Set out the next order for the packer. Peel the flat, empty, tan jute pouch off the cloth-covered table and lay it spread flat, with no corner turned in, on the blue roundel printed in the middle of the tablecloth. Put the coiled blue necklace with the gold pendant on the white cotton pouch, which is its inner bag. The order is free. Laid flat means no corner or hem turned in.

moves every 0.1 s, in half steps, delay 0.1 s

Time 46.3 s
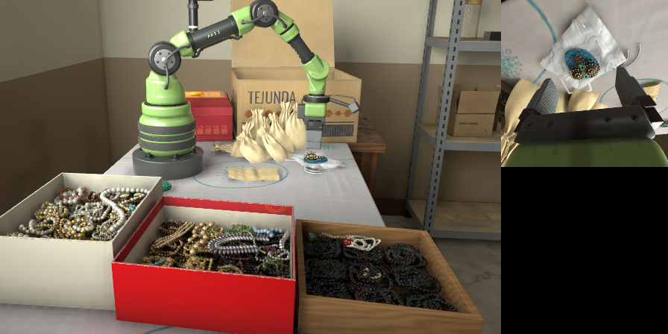C518 R541576559500600500484500401094

R470436495
hold
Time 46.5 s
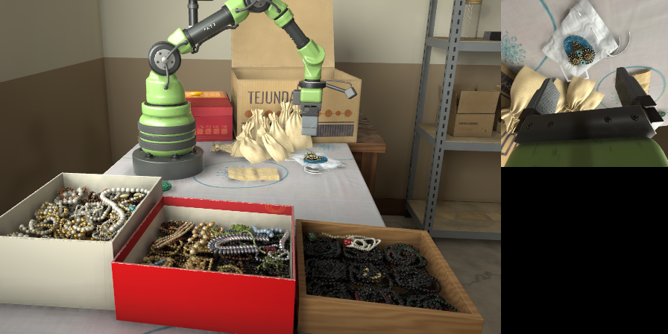C518 R538567558501600500484500401094

hold
R498498498
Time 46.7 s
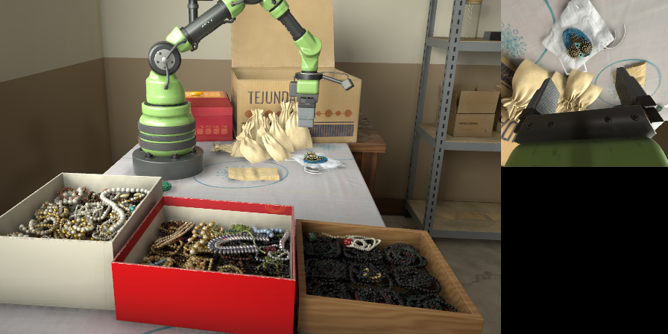C518 R536563558500600500483500401094

hold
hold
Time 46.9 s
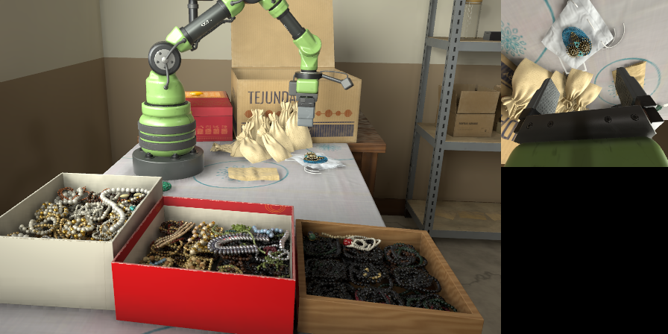C518 R535563558500600500483500401094

hold
hold
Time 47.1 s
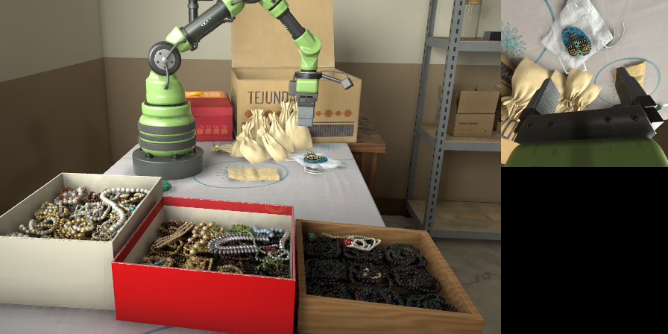C518 R535563557500600500483500401094

hold
hold
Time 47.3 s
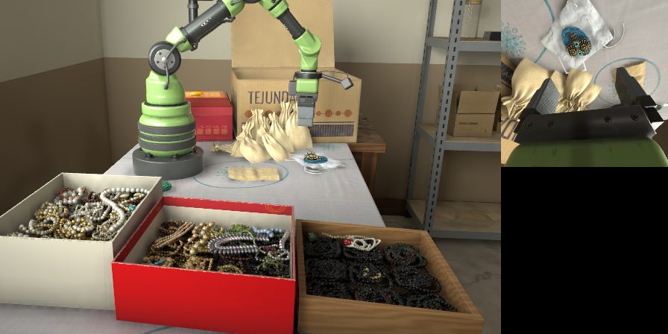C518 R535563557500600500483500401094

hold
hold
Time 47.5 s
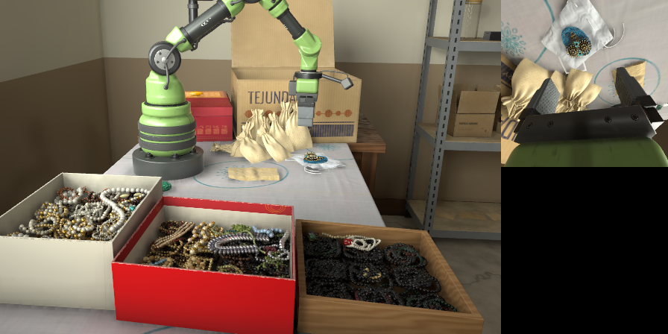C518 R535563557500600500483500401094

done
